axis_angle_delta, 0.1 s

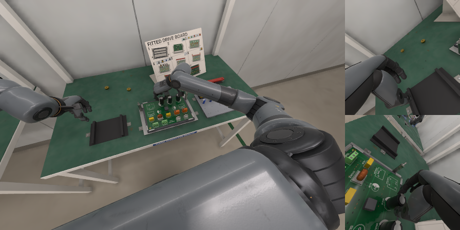R 576 -131 63, 19 -3 -98, 35 94 4, 13, tips 17 25 123, 25 65 125, 6 45 63, -14 43 56. L 527 229 150, 1 0 -100, -100 6 -1, 35, tips 17 -21 124, 26 -72 125, 6 -72 125, -13 -40 66. Base. Head -21 56. Camera 116 -26 578, 52 -20 -83, -36 -93 0

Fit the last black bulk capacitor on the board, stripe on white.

right position: 0.1 0.2 -0.2; rotation: -0.07 -0.18 0.98 2.5; gripper: 0.0; thumb: 0.4 2.2 -0.6; index: -0.2 -2.1 -0.8; middle: 0.0 0.0 0.1; ring: 0.0 0.0 0.0
left position: 0.0 0.0 0.0; thumb: 0.0 -0.1 0.0; index: 0.0 0.1 0.0; middle: 0.0 0.1 0.0; ring: 0.0 0.0 0.0
base: 0.0 0.0 0.0
head: 0.1 0.0
